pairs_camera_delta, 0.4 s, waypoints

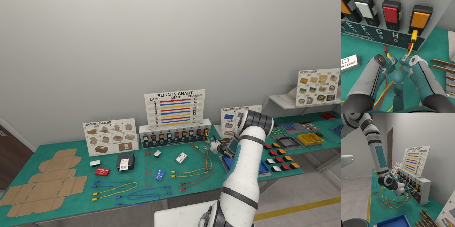R 312 261 1071, -33 3 94, 75 62 24, 20, tips 0 -16 147, 15 -5 147, 10 13 147, 13 -17 93, -15 -5 146. Base. Camera 1010, 0 -77 -64

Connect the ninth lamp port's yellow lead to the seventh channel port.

position x=-26 y=+54 z=+17 rotation rx=+1.5 ry=-7.2 rz=-5.2 grip=-1 thumb thumb_x=+0 thumb_y=+0 thumb_z=+0 index index_x=+0 index_y=+0 index_z=-1 middle middle_x=+0 middle_y=+0 middle_z=+0 ring ring_x=+0 ring_y=+0 ring_z=+0 little little_x=+0 little_y=+0 little_z=+0 | base forward=+0 left=+0 turn_left=+0.0
